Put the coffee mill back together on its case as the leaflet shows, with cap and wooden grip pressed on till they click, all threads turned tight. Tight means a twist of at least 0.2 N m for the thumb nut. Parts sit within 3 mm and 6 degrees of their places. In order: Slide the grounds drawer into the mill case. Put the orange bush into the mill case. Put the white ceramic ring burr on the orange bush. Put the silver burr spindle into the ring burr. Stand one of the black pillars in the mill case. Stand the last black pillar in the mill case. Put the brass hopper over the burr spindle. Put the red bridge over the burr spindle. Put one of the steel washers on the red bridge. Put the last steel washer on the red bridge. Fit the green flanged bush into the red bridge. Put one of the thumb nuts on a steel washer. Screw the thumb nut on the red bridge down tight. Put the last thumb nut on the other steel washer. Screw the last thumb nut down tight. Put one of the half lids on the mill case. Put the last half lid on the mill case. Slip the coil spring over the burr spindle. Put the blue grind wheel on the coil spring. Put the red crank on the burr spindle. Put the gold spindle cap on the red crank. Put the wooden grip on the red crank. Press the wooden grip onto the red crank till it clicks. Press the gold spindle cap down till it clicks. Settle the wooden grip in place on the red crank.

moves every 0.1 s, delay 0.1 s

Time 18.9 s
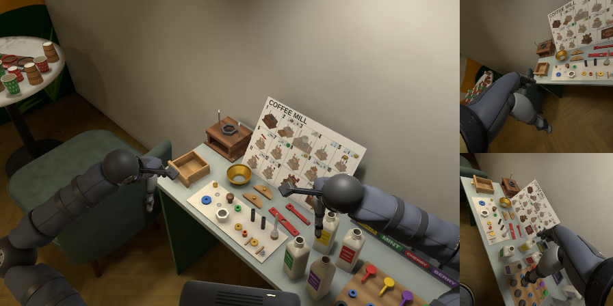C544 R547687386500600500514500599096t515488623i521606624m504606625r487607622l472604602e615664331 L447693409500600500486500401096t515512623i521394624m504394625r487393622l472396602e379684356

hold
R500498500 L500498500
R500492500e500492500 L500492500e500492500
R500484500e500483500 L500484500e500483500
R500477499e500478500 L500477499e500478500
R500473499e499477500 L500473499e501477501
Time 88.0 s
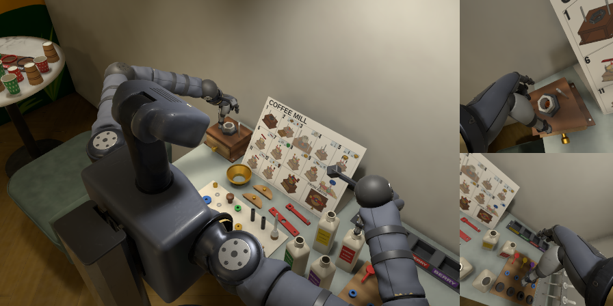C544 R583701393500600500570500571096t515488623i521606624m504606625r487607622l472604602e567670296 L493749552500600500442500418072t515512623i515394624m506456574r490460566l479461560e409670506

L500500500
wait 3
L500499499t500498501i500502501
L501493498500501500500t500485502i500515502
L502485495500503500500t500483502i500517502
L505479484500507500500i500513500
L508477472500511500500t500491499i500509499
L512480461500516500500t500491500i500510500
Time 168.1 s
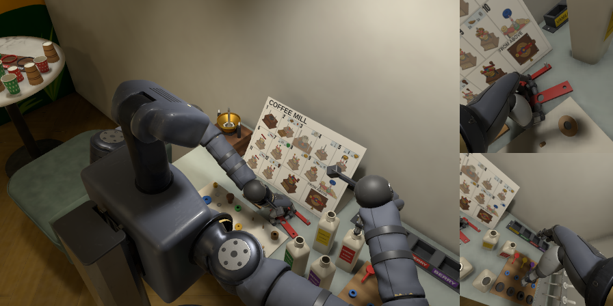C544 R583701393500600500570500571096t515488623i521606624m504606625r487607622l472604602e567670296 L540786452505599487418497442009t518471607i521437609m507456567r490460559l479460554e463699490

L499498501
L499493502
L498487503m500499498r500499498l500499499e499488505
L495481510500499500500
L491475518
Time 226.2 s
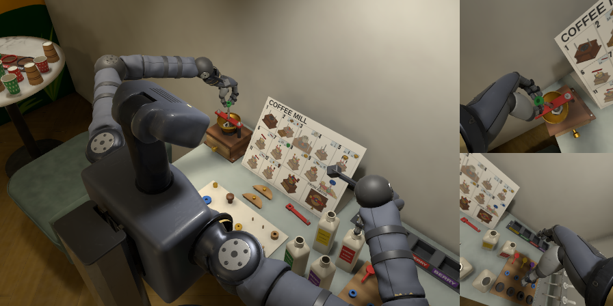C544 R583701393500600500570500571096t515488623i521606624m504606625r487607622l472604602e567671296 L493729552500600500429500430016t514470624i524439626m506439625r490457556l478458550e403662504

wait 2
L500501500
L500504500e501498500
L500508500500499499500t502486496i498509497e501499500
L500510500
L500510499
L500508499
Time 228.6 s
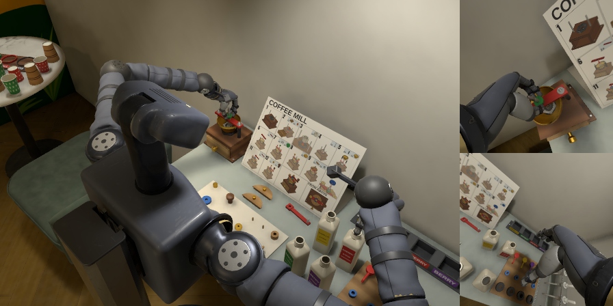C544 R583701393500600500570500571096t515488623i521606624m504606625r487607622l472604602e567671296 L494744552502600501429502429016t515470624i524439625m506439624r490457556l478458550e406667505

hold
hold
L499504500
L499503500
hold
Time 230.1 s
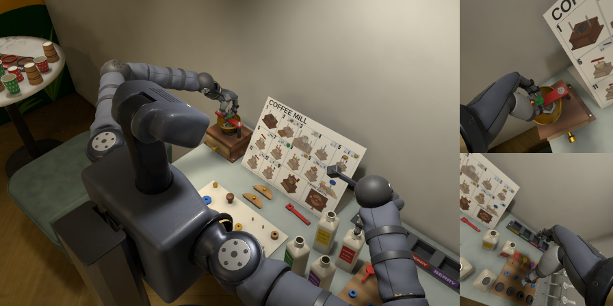C544 R583701393500600500570500571096t515488623i521606624m504606625r487607622l472604602e567671296 L494744552501600500429501429016t515470624i524439625m507439625r490457556l478458550e406667505

L500503501
hold
L499503501
hold
L498503500
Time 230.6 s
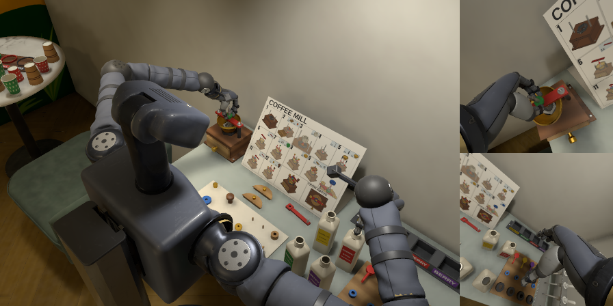C544 R583701393500600500570500571096t515488623i521606624m504606625r487607622l472604602e567671296 L494744552501600500429501429016t515471624i524439625m507439625r490457556l478458550e407667505

hold
L499504500
hold
L499505499
hold
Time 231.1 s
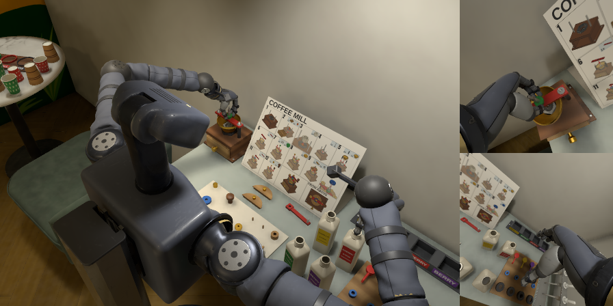C544 R583701393500600500570500571096t515488623i521606624m504606625r487607622l472604602e567671296 L494744552501600500429501429016t515471624i524439625m507439625r490457556l478458550e406667505

L499505500
hold
hold
hold
hold
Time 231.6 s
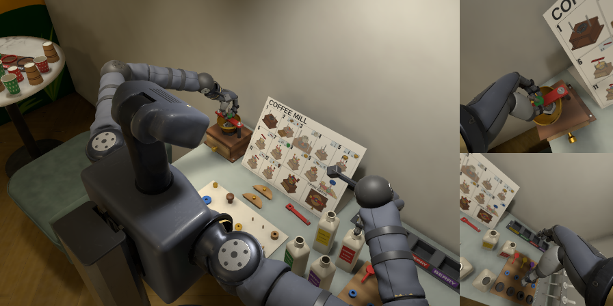C544 R583701393500600500570500571096t515488623i521606624m504606625r487607622l472604602e567671296 L494744552501600500429501429016t515471624i524439625m507439625r490457556l478458550e406668505

hold
L499504500
hold
L500503500e502497500
L500502501
hold
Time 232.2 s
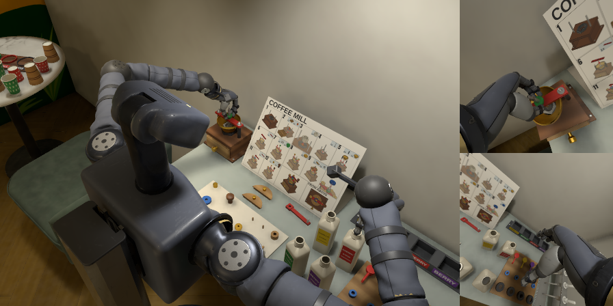C544 R583701393500600500570500571096t515488623i521606624m504606625r487607622l472604602e567671296 L494744552501600500429501429016t515471624i524439625m507439625r490457556l478458550e407667505

L499502501
hold
hold
L498502500
hold
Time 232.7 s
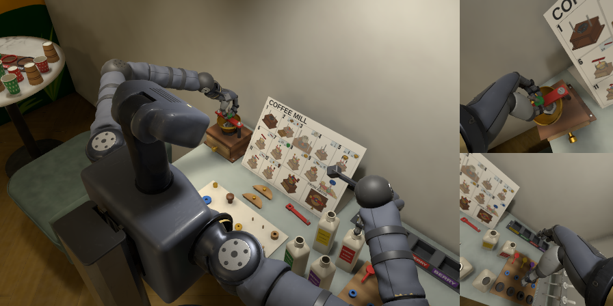C544 R583701393500600500570500571096t515488623i521606624m504606625r487607622l472604602e567670296 L494744552501600500429501429016t515471624i524439625m507439625r490457556l478458550e407667505

L498502499
L499503499
L499503499
L500502498
hold
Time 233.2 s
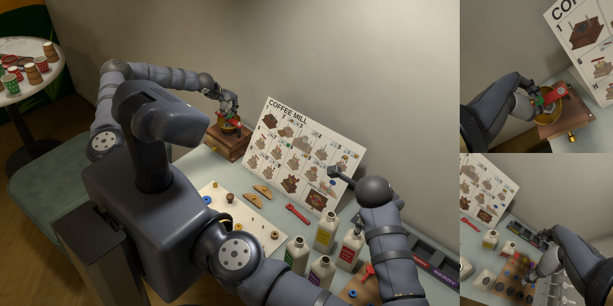C544 R583701393500600500570500571096t515488623i521606624m504606625r487607622l472604602e567670296 L493744552501600500429501429016t515471624i524439625m507439625r490457556l478458550e406667505

L501503499
L502503499
L502503500
hold
L501503501
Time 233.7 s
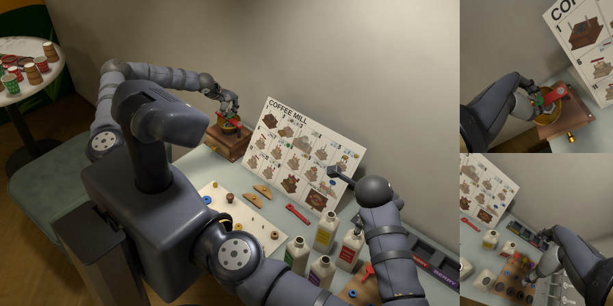C544 R583701393500600500570500571096t515488623i521606624m504606625r487607622l472604602e567670296 L494744552501600500429501429016t515471624i524440625m507439625r490457556l478458550e407667505

hold
L500503501
L499503502
hold
L498503501
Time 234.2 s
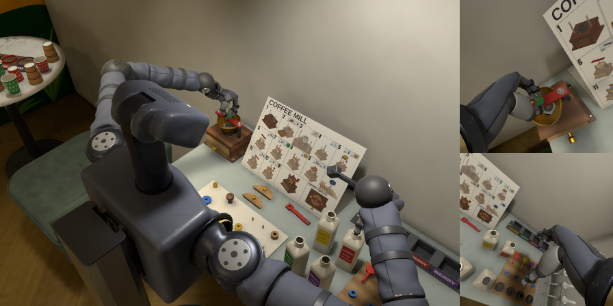C544 R583701393500600500570500571096t515488623i521606624m504606625r487607622l472604602e567670296 L494744552501600500429501429016t515471624i524440625m507439625r490457556l478458550e407667505

hold
hold
L499503500
L499504499
L500504499
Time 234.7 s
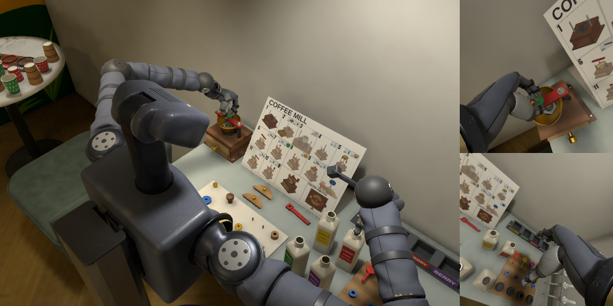C544 R583701393500600500570500571096t515488623i521606624m504606625r487607622l472604602e567670296 L494744552501600500429501429016t515471624i524440625m507439625r490457556l478458550e407667505

hold
L500505500
hold
Li499507498m499505498
L499505500
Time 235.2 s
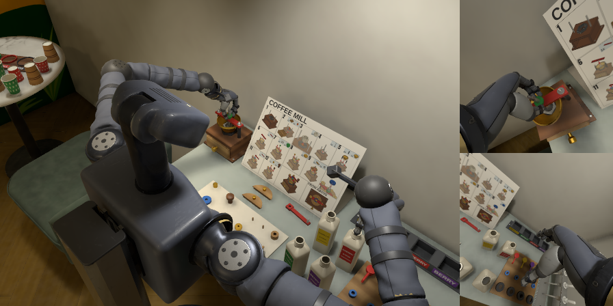C544 R583701393500600500570500571096t515488623i521606624m504606625r487607622l472604602e567670296 L494744552501600500429501429016t515471624i524440625m507439625r490457556l478458550e407667505

hold
hold
L499503500
L499500500
L499496500
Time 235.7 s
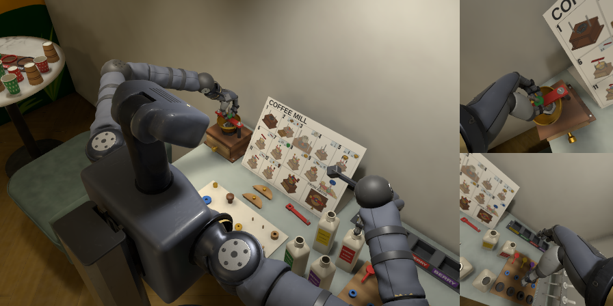C544 R583701393500600500570500571096t515488623i521606624m504606625r487607622l472604602e567670296 L494744552501600500429501429016t515470624i524440625m506440625r490457556l478458550e407667505

L499492500
L500487500
L500484500
L500484500
L499486500
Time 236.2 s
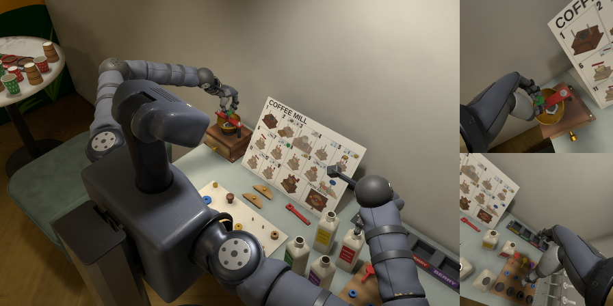C544 R583701393500600500570500571096t515488623i521606624m504606625r487607622l472604602e567670296 L493738552501600500429500429016t515470624i524439626m506439625r490457556l478458550e405665505

L500486500e499492499
L500485500
L500486499
L499488499
L500491500
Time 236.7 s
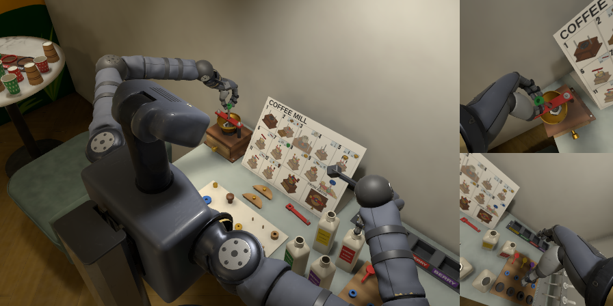C544 R583701393500600500570500571096t515488623i521606624m504606625r487607622l472604602e567670296 L493731552501600500429500429016t515470624i524439626m506439625r490457556l478458550e404662504

L500494501
hold
L500499500
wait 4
L500501500
L500502500500501499500
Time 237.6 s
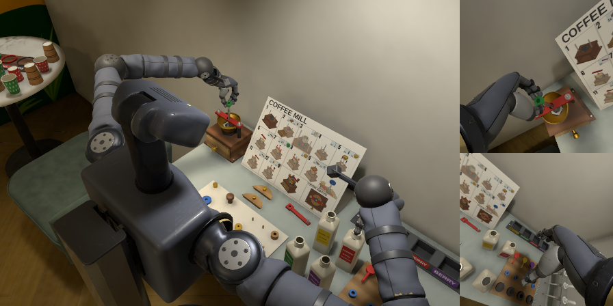C544 R583701393500600500570500571096t515488623i521606624m504606625r487607622l472604602e567670296 L493729552501600500429500429016t515470624i524439626m506439625r490457556l478458550e403661504

L500504500i498509497
L500507500
L500508500
L500509499
L500508499
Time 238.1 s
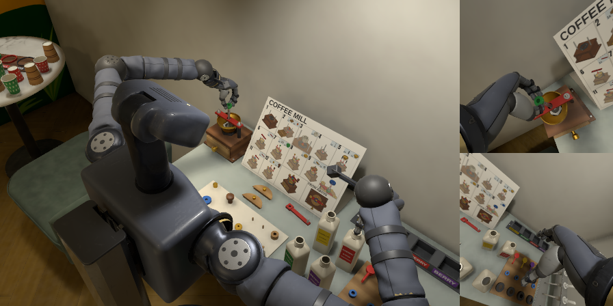C544 R583701393500600500570500571096t515488623i521606624m504606625r487607622l472604602e567670296 L493731552502600500429501430016t515470624i524439626m506439625r490457556l478458550e404663504

L500505500
L500502500
L500501500
hold
hold
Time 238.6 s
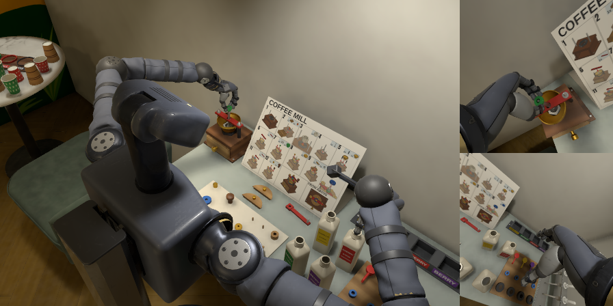C544 R583701393500600500570500571096t515488623i521606624m504606625r487607622l472604602e567670296 L493734552502600500429501430016t515470624i524439626m506439625r490457556l478458550e404664504

hold
L500502500
L500504500
L499508500
L499512499
L499514499
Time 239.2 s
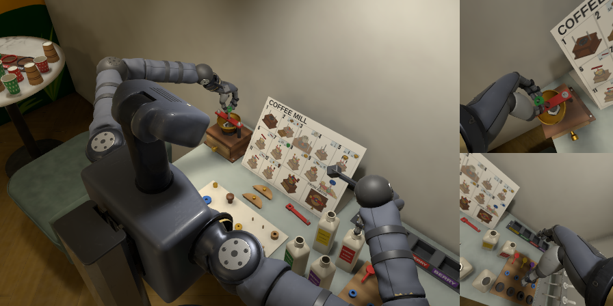C544 R583701393500600500570500571096t515488623i521606624m504606625r487607622l472604602e567670296 L493736552502600500429501430016t515470624i524439626m506439625r490457556l478458550e404664504

L500513500
L500511500e504502501
L500508500e503498500
L500505500e501500500
hold
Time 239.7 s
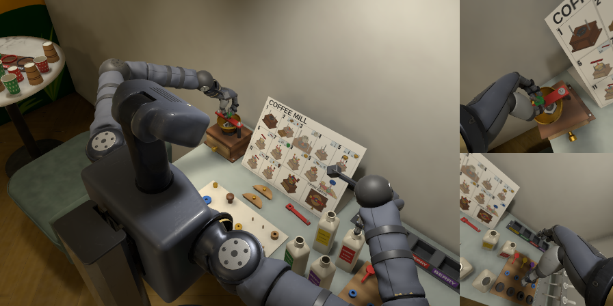C544 R583701393500600500570500571096t515488623i521606624m504606625r487607622l472604602e567671296 L493742552502600500429501430016t515470624i524439626m506439625r490457556l478458550e406666505

L499502500
hold
L500500500
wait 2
Lt500485495
hold
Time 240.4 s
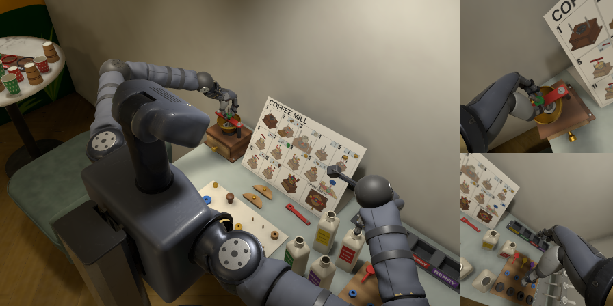C544 R583701393500600500570500571096t515488623i521606624m504606625r487607622l472604602e567670296 L493743552502600500429501430016t515470624i524439626m506439625r490457556l478458550e406666505

hold
hold
L500502500
L500503500
L500504500
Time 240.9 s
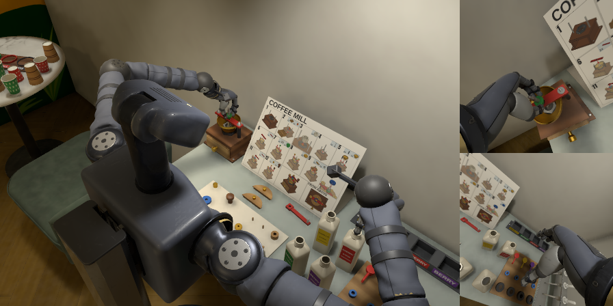C544 R583701393500600500570500571096t515488623i521606624m504606625r487607622l472604602e567670296 L493744552502600500429501430016t514470624i524439626m506439625r490457556l478458550e406666505

L500504500
L500504500
L500504500
hold
L499504500t502485496m501506498
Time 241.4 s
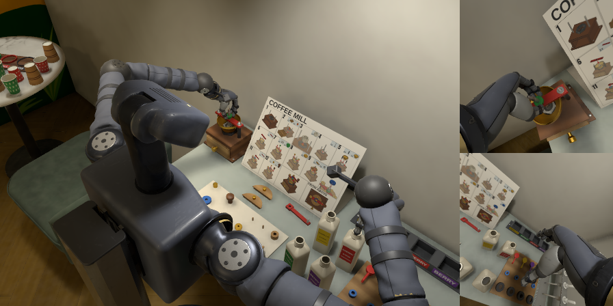C544 R583701393500600500570500571096t515488623i521606624m504606625r487607622l472604602e567670296 L494744552502600500429502430016t514470624i524440625m506439625r490457556l478458550e406667505

hold
hold
hold
hold
L500504500499500502500
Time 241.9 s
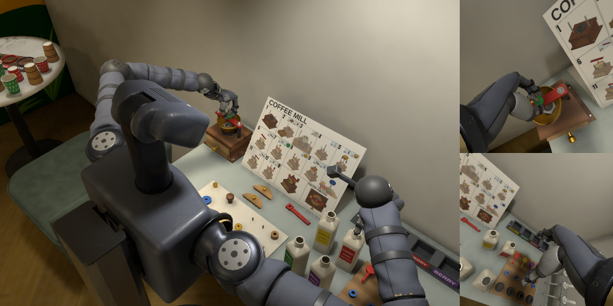C544 R583701393500600500570500571096t515488623i521606624m504606625r487607622l472604602e567670296 L494744552502600500429502430016t514470624i524440625m507439625r490457556l478458550e406667505

L500503500498500503500
L500502501497500503500
L500502501497500503500
Lt503484496
L500502500498500502500
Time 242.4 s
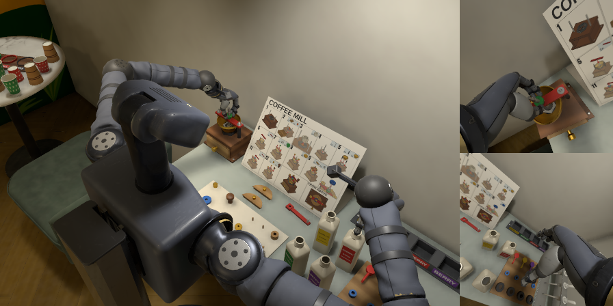C544 R583701393500600500570500571096t515488623i521606624m504606625r487607622l472604602e567670296 L494744552498600497429496430016t514471624i524440625m507439625r490457556l478458550e408666505

L500502500
hold
L501502501500500500500
hold
hold
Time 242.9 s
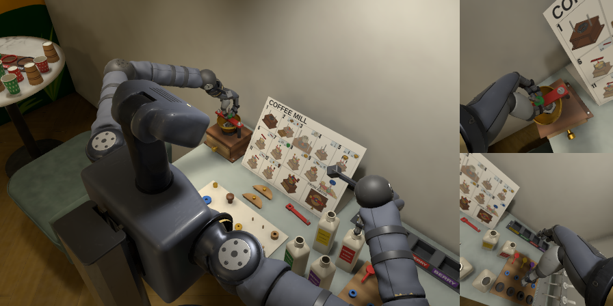C544 R583701393500600500570500571096t515488623i521606624m504606625r487607622l472604602e567670296 L494744552497600495429495430016t515471624i524440625m507439625r490457556l478458550e409666506

hold
L500503500501500500500
L500503500501500499500
L499502500501500498500
L499503499502500498500
L499503499502500498500
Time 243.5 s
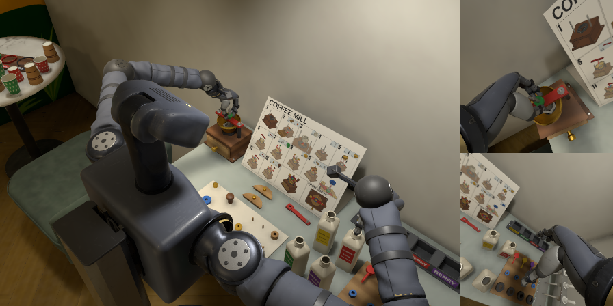C544 R583701393500600500570500571096t515488623i521606624m504606625r487607622l472604602e567670296 L494744552499600497429497430016t516471625i524440625m507439625r490457556l478458550e408667505

L499502499502500498500
hold
L499503500
L499503500
L499503499
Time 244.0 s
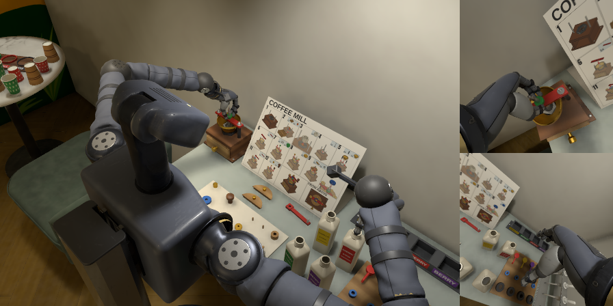C544 R583701393500600500570500571096t515488623i521606624m504606625r487607622l472604602e567670296 L494744552502600500429501430016t516471625i524440625m507439625r490457556l478458550e406667505

L499504499
hold
hold
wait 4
L499503500500492501500
L499502500499485501500e504503501
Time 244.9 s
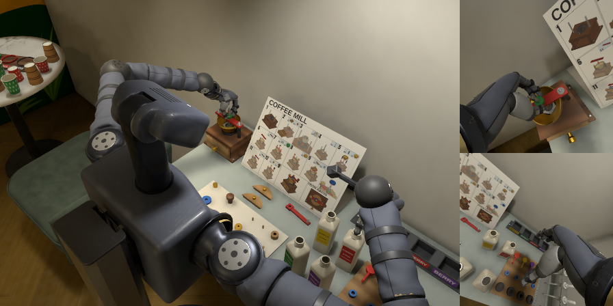C544 R583701393500600500570500571096t515488623i521606624m504606625r487607622l472604602e567670296 L494744552502600500429501430016t516471625i524440625m507439625r490457556l478458550e406667505

L500502500499481500500
L500502500500481500500
L500501500501481500500
L500499500501484500500
L500499500500496500500
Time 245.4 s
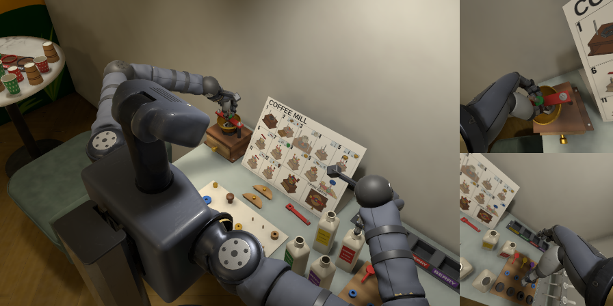C544 R583701393500600500570500571096t515488623i521606624m504606625r487607622l472604602e567670296 L493744552502600500454501411016t516470625i524439625m507439625r490457556l478458550e409668506

L500500500500510500500
L499500501500518500500
L499500500500519500500
L500500499500519500500
L500500499500519500500
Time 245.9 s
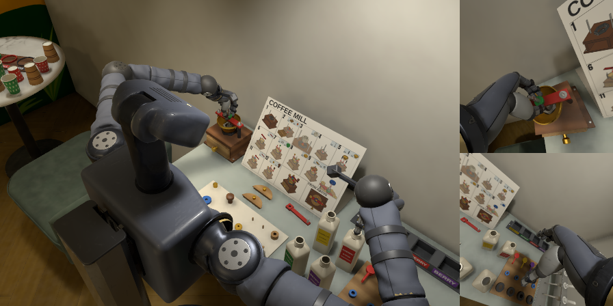C544 R583701393500600500570500571096t515488623i521606624m504606625r487607622l472604602e567670296 L493744552502600500442501419016t516470625i524439625m507439625r490457556l478458550e407669505

L500500500500519500500
L500500500500519500500
L501500500500519500500
L501500500500519500500
L500500500500519500500e501506500
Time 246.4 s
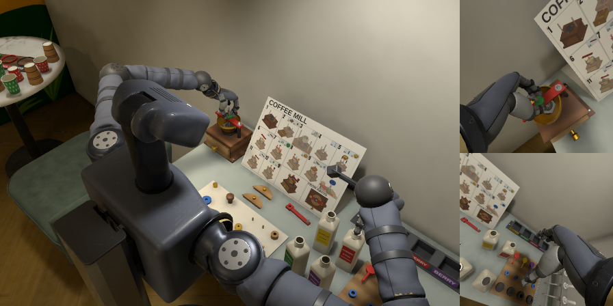C544 R583701393500600500570500571096t515488623i521606624m504606625r487607622l472604602e567670296 L494744552501600499417501444016t516470625i524439625m507439625r490457556l478458550e405670505

L500500500500516500500
L500499501500503500500
L499500500500490500500
L499500500500483500500
L499500500500481500500
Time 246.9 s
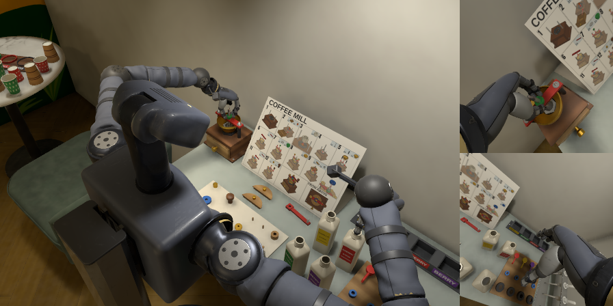C544 R583701393500600500570500571096t515488623i521606624m504606625r487607622l472604602e567671296 L493744552501600499411501455016t516470625i524439625m507439625r490457556l478458550e405671505

L500500499500481500500
L500500499500481500500e505489500
L500500499500481500500
L500499499500481500500
L500500499500481500500
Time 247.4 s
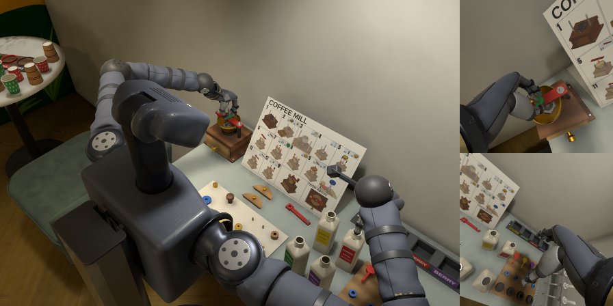C544 R583701393500600500570500571096t515488623i521606624m504606625r487607622l472604602e567670296 L493744552502600500432501427016t516470625i524439625m507439625r490457556l478458550e407666505

L501499500500481500500
L501500500500481500500
L500500500500484500500
L500500499500497500500
L501500500500510500500e496497499
